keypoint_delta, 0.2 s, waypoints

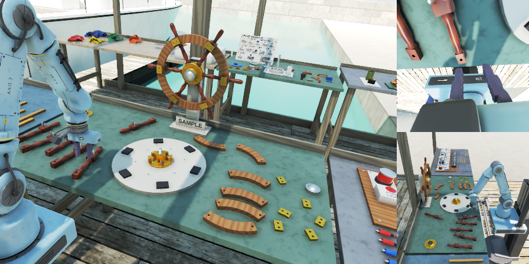R -387 558 806, -1 99 -13, 99 -1 -16, 34. Base. Camera 651, 4 48 88, 100 -8 0

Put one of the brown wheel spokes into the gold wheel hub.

R480520493497499497497500499 B500500500
